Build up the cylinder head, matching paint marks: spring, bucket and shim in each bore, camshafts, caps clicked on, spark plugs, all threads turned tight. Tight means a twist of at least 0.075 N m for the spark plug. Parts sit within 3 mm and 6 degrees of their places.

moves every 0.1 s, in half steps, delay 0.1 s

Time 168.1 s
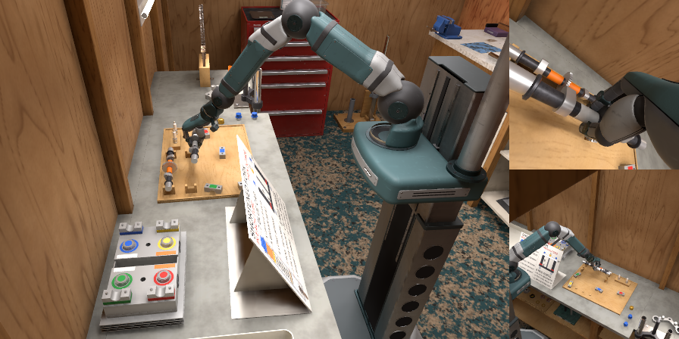C536 R453677546503599513404499527000t517538623i524552625m506556625e534559509

R564408592492532504500
R566406594492532504500
R566406594492532504500
R566406596494532504500t498518493
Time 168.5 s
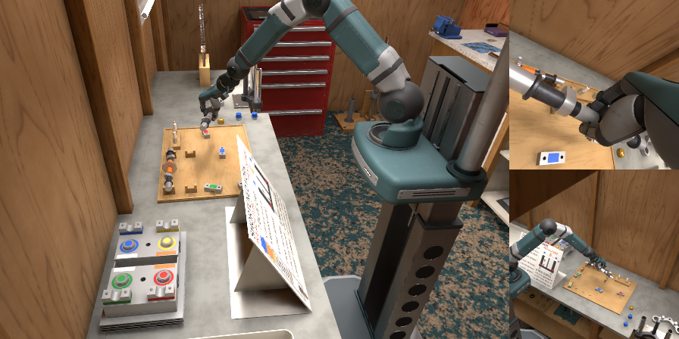C536 R466658565502600506413499549000t517538623i524552625m506556625e547548513

R566408596494532504500
R568408594494532504500
R568406594494532504500
R566406594494530506500
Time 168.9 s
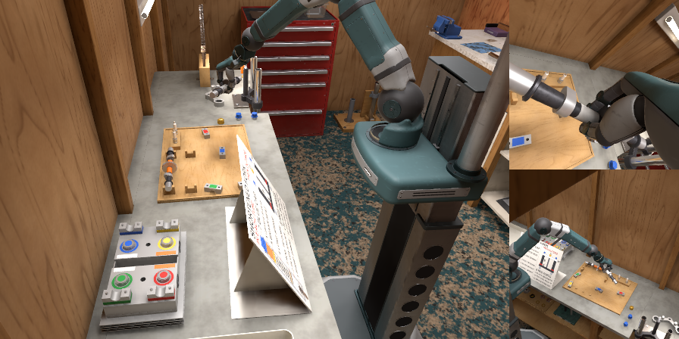C536 R480639585500600500427500568000t517538623i524551625m506556625e559541515

R563412588496528506500
R559422580496526504500
R548438563496520504500
R533454546498514502500
